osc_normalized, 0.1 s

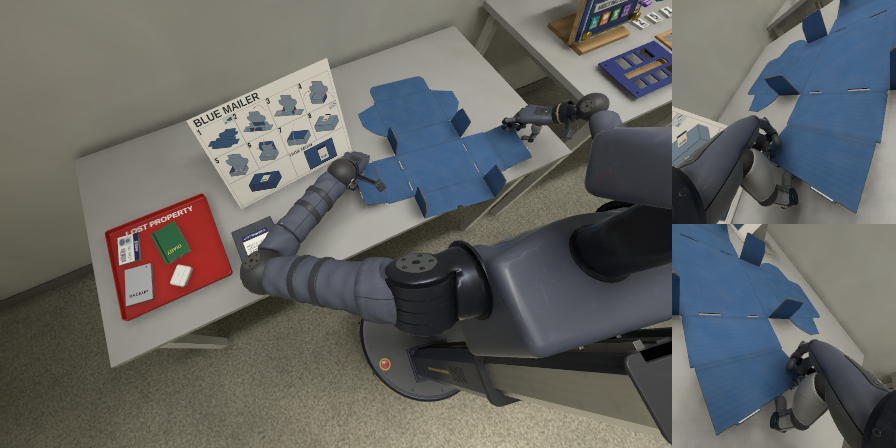R 525 -380 31, 5 4 -100, 73 68 7, 27, tips 14 17 107, 17 75 107, 6 44 75, -10 40 66, -22 39 59. L 502 175 30, 6 -4 -100, -79 61 -7, 27, tips 14 -17 107, 16 -75 107, 6 -44 74, -10 -40 66, -21 -39 60. Base. Camera 21 371 880, 37 -9 -92, -25 -97 -1

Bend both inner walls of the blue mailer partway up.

[-0.002, 0.051, 0.056, 0.000, 0.000, 0.000, 0.48, 0.007, 0.001, -0.001, 0.000, 0.000, 0.000, 0.000, 0.000, 0.000, 0.000, 0.000, 0.000, 0.000, 0.000, 0.000, 0.002, -0.049, 0.056, 0.000, 0.000, 0.000, 0.48, 0.000, 0.000, 0.000, 0.000, 0.000, 0.000, 0.000, 0.000, 0.000, 0.000, 0.000, 0.000, 0.000, 0.000, 0.000, 0.000, 0.000, 0.000]
